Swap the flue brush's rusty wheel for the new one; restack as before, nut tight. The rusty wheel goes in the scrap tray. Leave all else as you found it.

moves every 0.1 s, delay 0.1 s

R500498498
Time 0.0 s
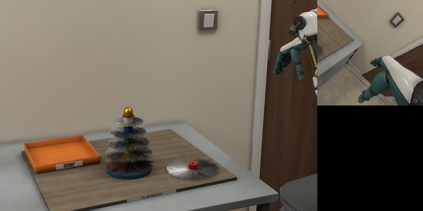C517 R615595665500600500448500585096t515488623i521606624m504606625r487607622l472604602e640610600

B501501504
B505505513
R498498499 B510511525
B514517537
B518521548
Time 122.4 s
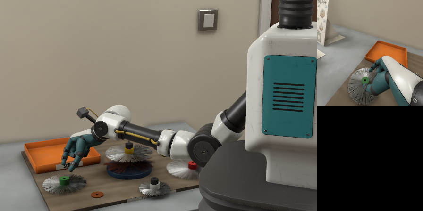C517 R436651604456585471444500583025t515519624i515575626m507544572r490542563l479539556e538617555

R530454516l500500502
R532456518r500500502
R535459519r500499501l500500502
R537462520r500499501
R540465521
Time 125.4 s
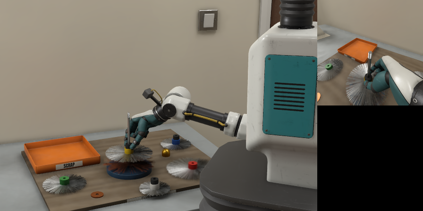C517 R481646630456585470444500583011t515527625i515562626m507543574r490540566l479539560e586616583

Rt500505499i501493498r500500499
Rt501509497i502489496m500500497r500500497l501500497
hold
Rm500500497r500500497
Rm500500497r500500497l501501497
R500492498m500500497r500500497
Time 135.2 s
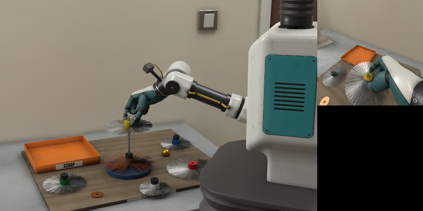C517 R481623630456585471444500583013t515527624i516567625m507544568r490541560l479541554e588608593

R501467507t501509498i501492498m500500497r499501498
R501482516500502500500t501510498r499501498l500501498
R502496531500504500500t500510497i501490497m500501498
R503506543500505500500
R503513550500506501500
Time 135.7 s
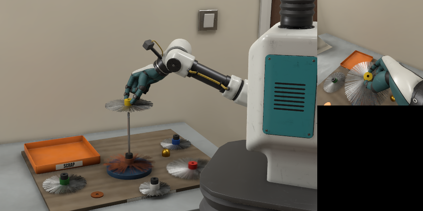C517 R482610637455585472447500584013t515528624i515566625m507544564r490543557l478542552e586600600

R503518551500506501500
R503525549500506500500
R503532545501506500500
R503540537501505500500
R503546530501504500500
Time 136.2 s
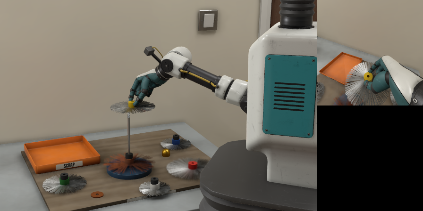C517 R483621662452584475455501589013t515528624i515566625m507545563r490543557l478542551e578599601

R502551521501503500500
R501554514
R501555508501502500500
R501552504
R500543500t502511498i501491498r500500499
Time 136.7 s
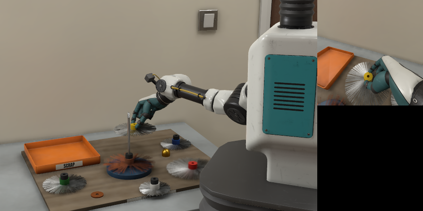C517 R484647674451584477459500591013t515528624i515566625m507545563r490543557l478542551e566601597

R500533499
R500522498
R501513498
R501505497
Rt500507498i501493498
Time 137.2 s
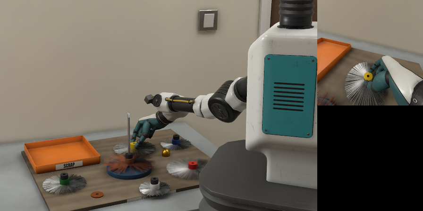C517 R483663675451584478459500591013t515528624i515566625m507545563r490543556l478542551e555598595

Rt500508498i502492498
Rt500509498i502491498
Rt500511497i501491498
Rt500505499i500495499
Rt500499500i499500500
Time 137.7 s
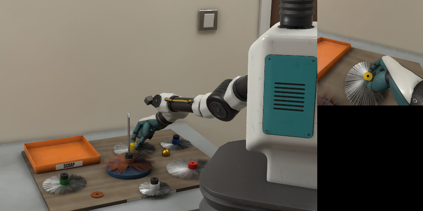C517 R483664675451584479459500591013t516528624i516566625m507545563r490543556l478542551e554598595

R502498497t500498500i500502500
R502497497t500496500i500504500
R502490497t499492500i500507500m500499503r500499502l500499501
R501480497t499492500m500499507r500497503l500500503
R503474492500499500500t499496500i500503500m500498507r500498506l500499504
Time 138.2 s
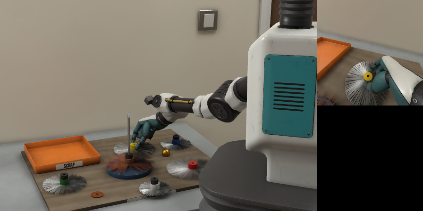C517 R483663674451585478459500591020t516523624i515571625m507545564r490542556l478542551e556599595

R505474482500498500500m499500506r500499504
R508478469500496500500m499500505l501497504
R510481458500494500500r500500502l501498503
R512483451500493500500m500500502r500500502l501499503
R512484447500492500500r500500502
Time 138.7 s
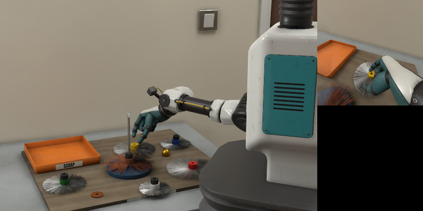C517 R486653664453585477455500589025t515519624i515574625m506543573r490540562l478539557e575607593

R510484447500492501500r500500502
R505487449499493501500r500500502l500500501
R496492454499494500500
R483499462
R476504471
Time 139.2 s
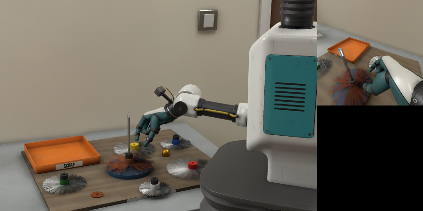C517 R490647639456585471445500584025t515519624i515574625m506543574r490540565l479539559e594610590

R477505480
R485503489
R493501495
hold
hold
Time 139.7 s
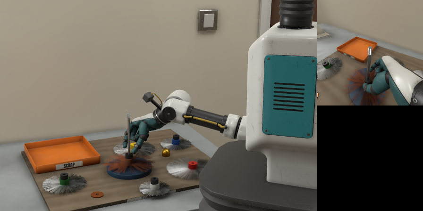C517 R481649630456585471444500583025t515519624i515574625m506543574r490540566l478539560e585617582

hold
R500505499t500504500i500497500
R500512499t500506500i500496500
R500514499i500496500
R500510499t500505500i500496500
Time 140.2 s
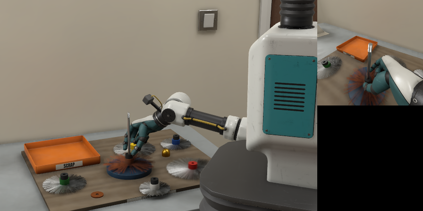C517 R481652630456585470444500583021t515522625i515572625m506543574r490540566l478539560e585618581

R500505499t500504500i500496500
R500501499t500504500i500496500
Rt500505500i500496500
Rt500505500i500496500
Rt500499500i500496500
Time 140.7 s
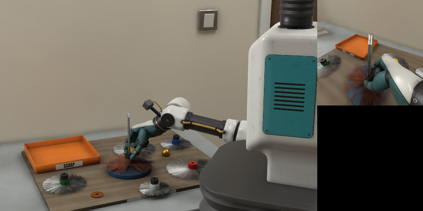C517 R481655630456585470444500583012t515528625i515566625m506543574r490540566l478539560e584619580

Rt500499499i500496500
Rt500503499i500499500
Rt500509498i500496499m500500499r500500499l500500499
Rt501513498i501493498m500500497r500500497l501500497
R500492499t501511498
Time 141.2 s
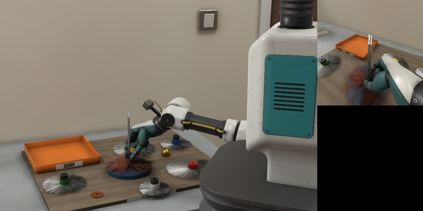C517 R481655630456585470444500583010t515529624i515564625m506543574r490540565l478539559e584619580

R500480499m500500497r500500497l501501497
R500464499m500500497r500500497l501501497
R500450499m500500497
R500442499m500500497r500500497l500500498
R500439499
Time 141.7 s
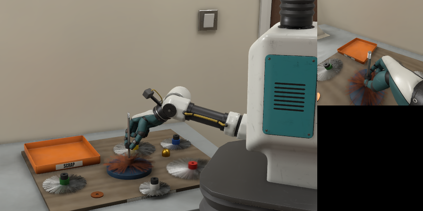C517 R481643630456585471444500583008t515530625i516563625m506544569r490540561l479540555e586616585

R500440499m500500497r500501497l500500498
R500443499
R500452502i501492498m500500497l500501498
R500464507
R501479519500502501500m500501498r500501499l500501499
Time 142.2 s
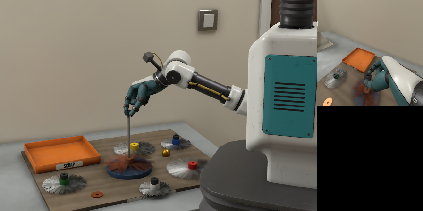C517 R481616630456585471444500583008t515530625i516563625m506544565r490541557l479540552e587604596

R502492533500504500500
R502502545500505500500
R502507552500506500500r499502499l500501500
R503513553500506500500
R503520551500506500500
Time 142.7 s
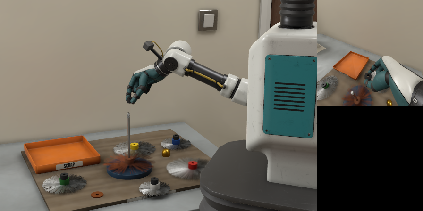C517 R482612648454585473450500586009t515531625i516564625m506545563r490542556l478541551e583599601

R503530546501506500500
R502540538501505500500
R501548529501504500500
R501552520501503500500
R501555512501503500500
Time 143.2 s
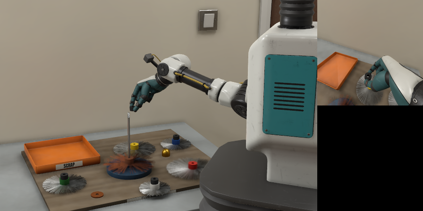C517 R483629671452585476457501590009t515531625i516564626m506545563r490543556l478542551e571599600

R501554506
R500549502
R500539500
R500528499
R501518498
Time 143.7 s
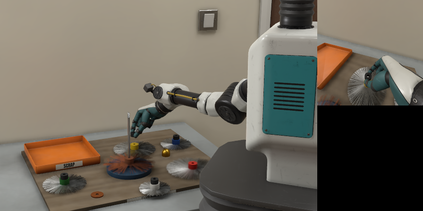C517 R483655675451585478459501591009t515531625i516564625m506545563r490543556l478542551e560600596

R501509497
R501503497
hold
hold
hold
